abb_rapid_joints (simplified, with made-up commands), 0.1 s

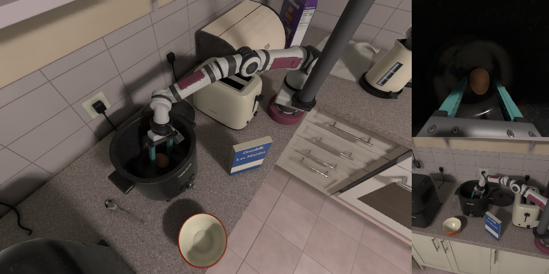R joints -52 69 37 -6 69 47, 355 527 93, 1 33 -94, 33 89 32, 58. Camera 51 740 726, 26 -49 -83, -89 -45 -1
MoveAbsJ [-51.7,69.0,36.8,-5.7,69.4,46.7], v10, fine, tool0;
g_MoveTo 58.4;

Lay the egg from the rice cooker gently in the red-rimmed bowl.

MoveAbsJ [-51.8,70.6,34.8,-6.3,70.3,46.9], v80, fine, tool0;
